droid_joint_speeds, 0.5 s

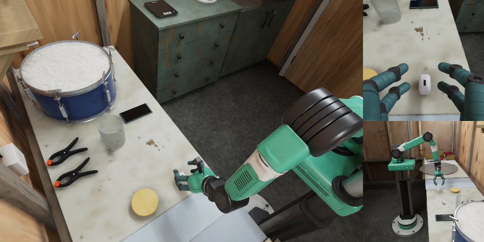R joints -83 60 108 94 -45 73, 296 452 99, 71 0 -70, 0 -100 0, 48, tips 18 -32 146, 18 32 147, -18 32 147, -18 -32 147. Torso joints 855. Camera 72 731 842, 45 -43 -78, -57 -82 12

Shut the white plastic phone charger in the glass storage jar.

[0.01, 0.08, -0.04, -0.04, 0.00, 0.04, 0.62, 0.000, 0.000, 0.000, 0.000, 0.000, 0.000, 0.000, 0.000, 0.000, 0.000, 0.000, 0.000, 0.000]
